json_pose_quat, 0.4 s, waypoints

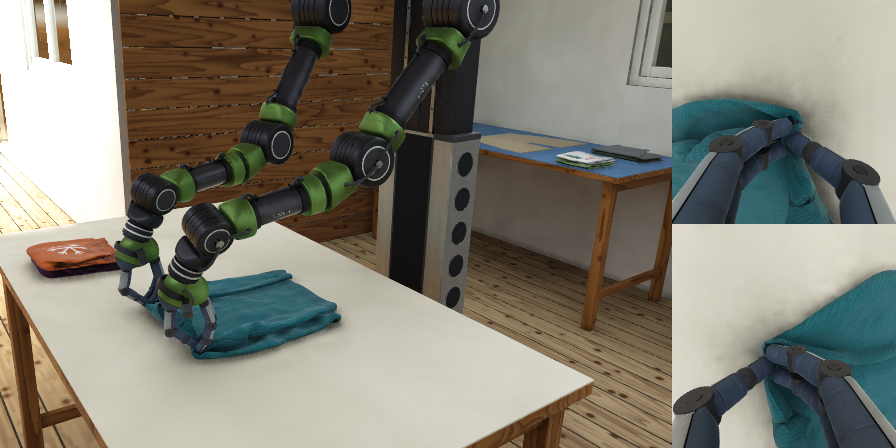R 629 -137 31, -23 0 -97, -96 14 23, 0, tips 0 -18 142, 12 -7 143, -12 -5 144. L 653 105 31, -23 0 -97, 84 -50 -20, 0, tips 0 11 144, 12 -1 146, -12 -2 146. Base. Camera 1194 1069 609, -65 -70 -30, -74 67 3
{"right": {"position": [0.629, -0.137, 0.031], "rotation": [0.087, 0.649, -0.752, -0.078], "gripper": 0.000, "thumb": [0.000, -0.018, 0.142], "index": [0.012, -0.007, 0.143], "middle": [-0.012, -0.005, 0.144]}, "left": {"position": [0.653, 0.105, 0.031], "rotation": [0.059, -0.861, -0.496, 0.101], "gripper": 0.000, "thumb": [0.000, 0.011, 0.144], "index": [0.012, -0.001, 0.146], "middle": [-0.012, -0.002, 0.146]}, "base": [0.000, 0.000, 0.000]}

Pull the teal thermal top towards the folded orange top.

{"right": {"position": [0.636, -0.137, 0.028], "rotation": [0.089, 0.649, -0.751, -0.079], "thumb": [0.000, -0.002, 0.136], "index": [0.012, -0.017, 0.136], "middle": [-0.012, -0.017, 0.136]}, "left": {"position": [0.660, 0.104, 0.027], "rotation": [0.059, -0.862, -0.492, 0.104], "thumb": [0.000, -0.010, 0.133], "index": [0.012, 0.016, 0.136], "middle": [-0.012, 0.014, 0.137]}}
